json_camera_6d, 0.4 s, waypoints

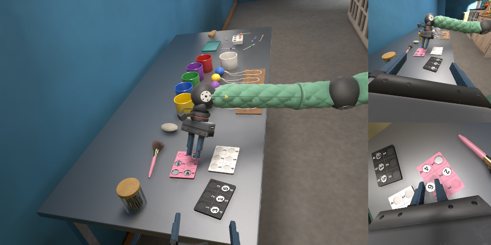R 33 110 962, -16 98 14, -80 -21 56, 25. L 45 221 586, 7 -46 89, 99 15 0, 110. Camera 705, -18 -79 -58
{"right": {"position": [0.033, 0.110, 0.962], "rotation": [-0.576, 0.020, -0.817, -0.801, -0.213, 0.560], "gripper": 0.025}, "left": {"position": [0.045, 0.221, 0.586], "rotation": [0.133, -0.876, -0.464, 0.989, 0.149, 0.003], "gripper": 0.110}}

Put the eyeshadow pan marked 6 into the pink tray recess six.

{"right": {"position": [0.028, 0.105, 0.998], "rotation": [-0.664, 0.029, -0.747, -0.719, -0.299, 0.627], "gripper": 0.019}, "left": {"position": [0.045, 0.222, 0.586], "rotation": [0.134, -0.876, -0.464, 0.989, 0.149, 0.004], "gripper": 0.110}}
